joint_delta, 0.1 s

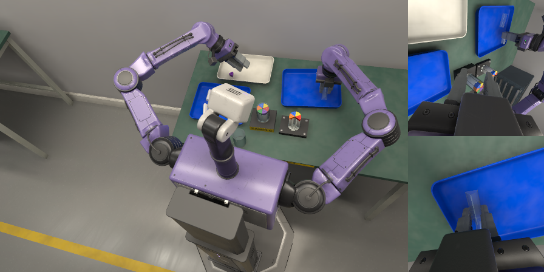R joints 112 34 61 79 -40 -93 -123, 587 -200 43, 0 2 -100, -15 99 2, 21. L joints 120 53 67 96 -13 -75 51, 522 125 176, -1 -71 -71, 0 -71 71, 34. Torso joints 592. Base. Camera -252 -227 1257, 35 31 -88, 37 -91 -17

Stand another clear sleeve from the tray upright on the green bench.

R537506497528568544663496 B500500500
